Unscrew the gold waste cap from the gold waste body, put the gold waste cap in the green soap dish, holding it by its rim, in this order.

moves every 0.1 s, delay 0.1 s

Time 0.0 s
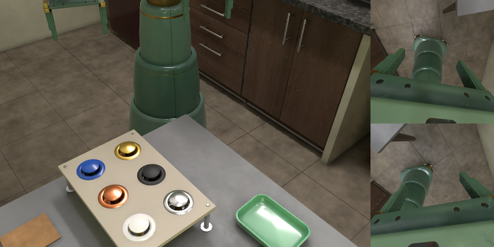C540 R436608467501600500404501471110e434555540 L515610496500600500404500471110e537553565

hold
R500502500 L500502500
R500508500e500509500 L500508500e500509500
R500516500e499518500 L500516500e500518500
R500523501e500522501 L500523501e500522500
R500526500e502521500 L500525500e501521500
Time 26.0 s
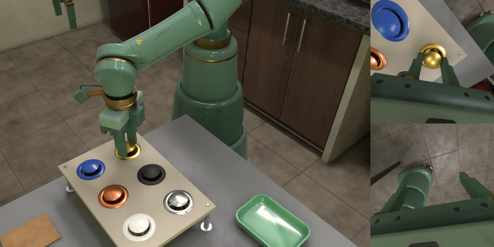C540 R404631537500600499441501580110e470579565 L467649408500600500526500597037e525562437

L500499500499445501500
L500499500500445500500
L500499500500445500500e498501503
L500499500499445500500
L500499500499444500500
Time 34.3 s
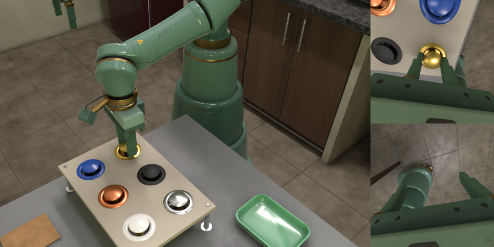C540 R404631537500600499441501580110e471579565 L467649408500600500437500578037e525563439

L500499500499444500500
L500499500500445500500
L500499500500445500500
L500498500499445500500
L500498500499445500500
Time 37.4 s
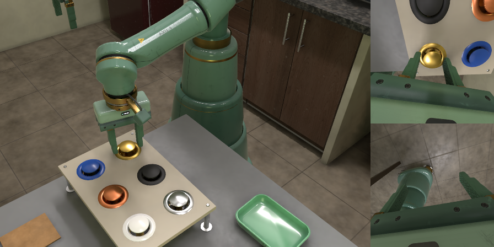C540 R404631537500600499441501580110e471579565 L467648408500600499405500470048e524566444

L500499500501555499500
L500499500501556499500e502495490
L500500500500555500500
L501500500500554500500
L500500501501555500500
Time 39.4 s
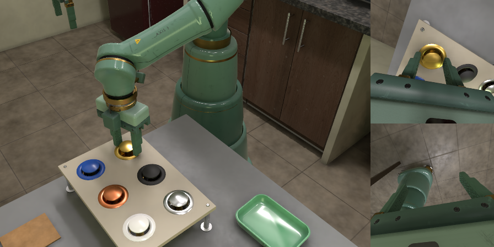C540 R404631537500600499441501580110e471579565 L467649408500600500577500436048e526559433

L500499501500533500500
L501499501500518500500
L500500500
hold
hold
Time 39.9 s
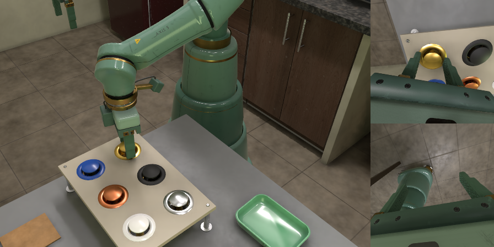C540 R404631537500600499441501580110e471579565 L467649408500600499536499407048e526559432

L501499500500499500485
L501499500500497500500
L501500500500492500500
L501500500500484500500
L500500500500468500495
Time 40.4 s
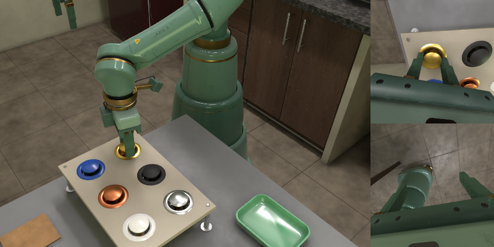C540 R404631537500600499441501580110e471579565 L467649408500600499541499409037e526559433

L500500500500453500500
L500500500500446501500e500500501
L500500500500445501500
L500500500500445500500
L500500500500444500500
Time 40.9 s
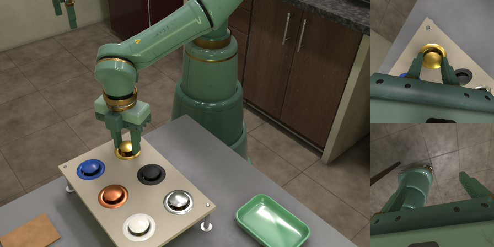C540 R404631537500600499441501580110e471578565 L467649408500600500595500469037e525559434

L500500500499445500500
L500500500499445500500
L500500500500445501500
L500500500500445501500
L500500500499445500500
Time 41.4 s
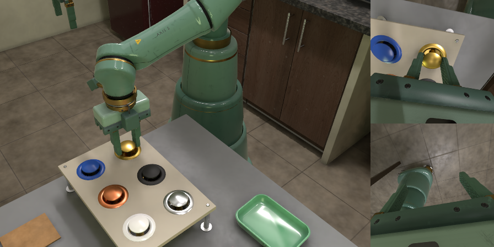C540 R404631537500600499441501580110e471579565 L467649408500600500575500567037e525561436

L500500500499445500500
L500500500499445501500
L500500500499444501500
L500500500499445500500
L500499500499445500500e500502503
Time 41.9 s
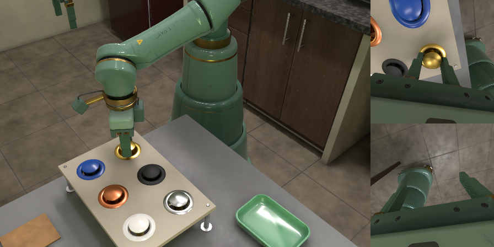C540 R404631537500600499441501580110e471579565 L467649408500600500480500598037e525563439

L500499500499445500500
L500498500499445500500
L500498500499445500500
L500497500499445500500
L500497500500445500500
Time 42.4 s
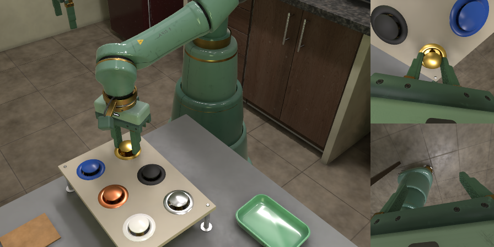C540 R404631537500600499441501580110e471579565 L467649408500600500406500533037e524564441

L500497500500448500500
L500497500499461500500
L501499500499475500500
L500500500500488500500
hold
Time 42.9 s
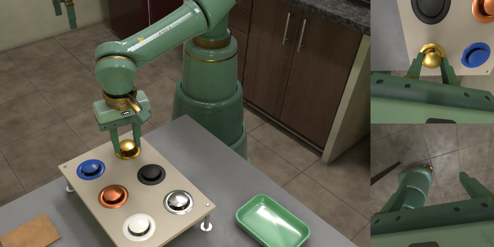C540 R404631537500600499441501580110e471579565 L467648408500600499411500455037e523565444

hold
hold
L501494501
L501487500
L503479498498501501500e516506499
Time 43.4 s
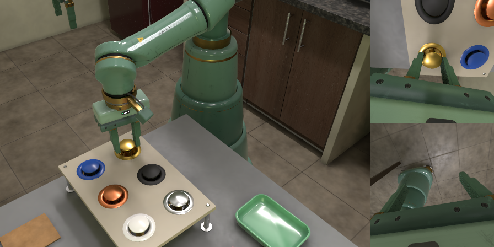C540 R404631537500600499441501580110e471579565 L467647408500600500412500452037e524566445

L508474496497503500500e522508499
L522475490495505500500
L536479482493507500500
L544487478492508499500
L546495476492508499500
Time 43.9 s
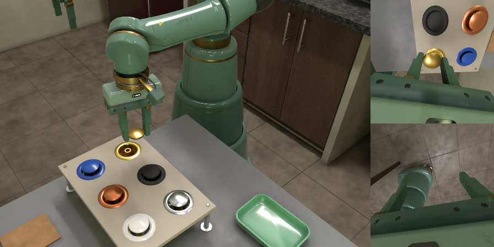C540 R404632537500600499440501580110e471579565 L476635403499600491409495458037e539571445

L547499476491508499500
L547499476491508498500
L547500476491508498500
L547500476492508498500
L547500476492508498500e543485491
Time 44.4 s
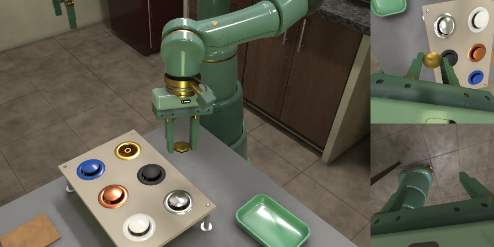C540 R404631537500600499441501580110e471579565 L501634390499597475404492474037e563570442

L547499476491508498500
L547499476491508498500
L547499476491507498500
L547502476491507497500
L544507477491507497500
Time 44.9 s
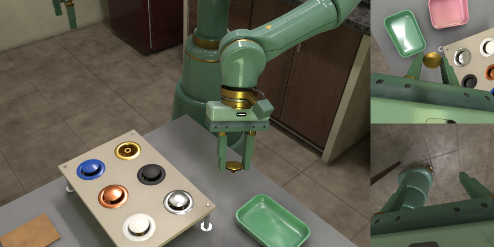C540 R404631537500600499441501580110e471579565 L526634377497592460401493489037e585561438

L539518480491507497500
L532528483492507496500
L520534490492506496500
L508533497493504497500
L501527501496503499500
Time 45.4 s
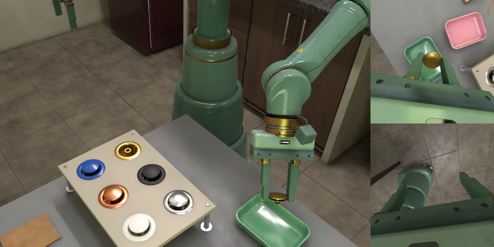C540 R404631537500600499441501580110e471579565 L545645366497585447400498503037e589559439

L498518501499501500500
L499510502
hold
hold
hold
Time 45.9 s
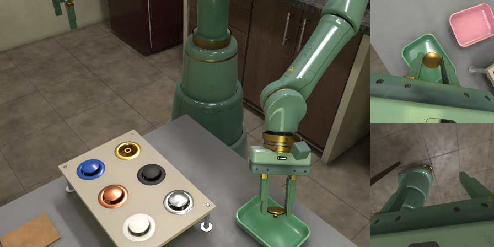C540 R404631537500600499441500580110e471579565 L546654367497583444400500506037e584563441

L499505500
L499511501
L500516501
L500519501
L499517501
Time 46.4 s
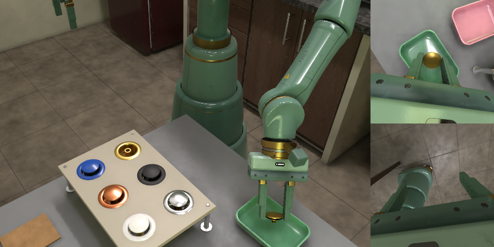C540 R404631537500600499441501580110e471579565 L545660367497583444400500506037e580565441

L500513500
L501510500
L501507501
L500504501
L500502500
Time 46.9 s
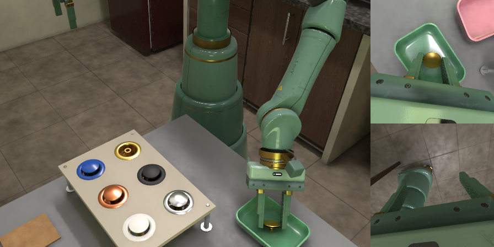C540 R404631537500600499441500580110e471579565 L545666367497583444400500506037e573568441

hold
hold
hold
L500500500500500500510
hold
hold
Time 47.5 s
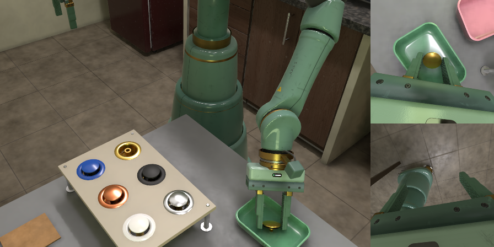C540 R404631537500600499441501580110e471579565 L545666367497583444400500506047e571568441

hold
L500496501
L500491502
L501482502
L501471503e531487500
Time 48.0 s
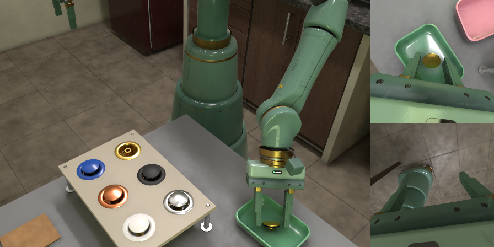C540 R404631537500600499441501580110e471579565 L545664367497583444400500506047e574567442

L501460504e537482498
L500452505
L499453504
L499463503
L499477502
